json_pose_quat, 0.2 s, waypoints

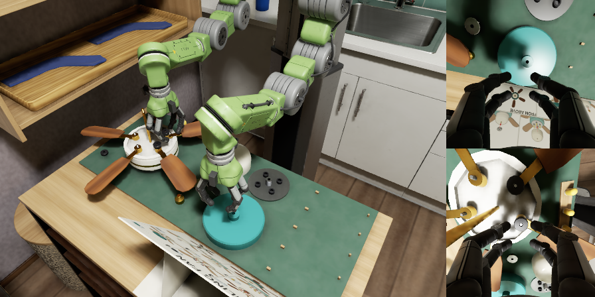R 506 17 116, -1 0 -100, -98 -22 1, 32, tips 18 -24 146, 18 24 146, -18 24 146, -18 -24 146. L 535 349 139, 0 0 -100, -50 87 0, 31, tips 19 23 146, 18 -24 147, -18 -23 146, -18 24 147. Base. Camera 812 760 786, -41 -59 -69, -81 59 -3
{"right": {"position": [0.506, 0.017, 0.116], "rotation": [0.004, 0.780, -0.626, -0.002], "gripper": 0.032, "thumb": [0.018, -0.024, 0.146], "index": [0.018, 0.024, 0.146], "middle": [-0.018, 0.024, 0.146], "ring": [-0.018, -0.024, 0.146]}, "left": {"position": [0.535, 0.349, 0.139], "rotation": [0.001, -0.259, 0.966, 0.001], "gripper": 0.031, "thumb": [0.019, 0.023, 0.146], "index": [0.018, -0.024, 0.147], "middle": [-0.018, -0.023, 0.146], "ring": [-0.018, 0.024, 0.147]}, "base": [0.000, 0.000, 0.000]}

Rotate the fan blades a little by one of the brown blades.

{"right": {"position": [0.487, 0.043, 0.146], "rotation": [0.004, 0.843, -0.538, -0.002], "gripper": 0.018, "thumb": [0.018, -0.019, 0.146], "index": [0.018, 0.018, 0.145], "middle": [-0.018, 0.017, 0.145], "ring": [-0.018, -0.018, 0.145]}, "left": {"position": [0.535, 0.348, 0.139], "rotation": [0.001, -0.258, 0.966, -0.001], "index": [0.018, -0.023, 0.147], "ring": [-0.018, 0.024, 0.146]}}
